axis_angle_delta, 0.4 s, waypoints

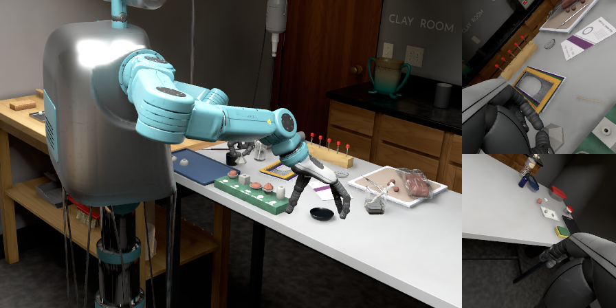R 323 -504 222, 0 1 -100, 91 -42 0, 96, tips 15 -12 123, 21 106 124, 4 106 125. L 454 161 89, 0 -1 -100, -98 -21 1, 0, tips 18 -35 106, 19 -54 108, 6 -44 69. Base. Camera -394 -1588 829, 39 85 -35, 91 -41 4

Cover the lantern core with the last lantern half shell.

right position: 0.0 0.0 0.0
left position: 1.0 -10.1 0.0; rotation: 0.07 0.02 1.00 4.3; gripper: 0.0; thumb: 0.0 -0.2 -0.1; index: 0.0 0.2 -0.1; middle: 0.0 0.0 0.0
base: 0.0 0.0 0.0
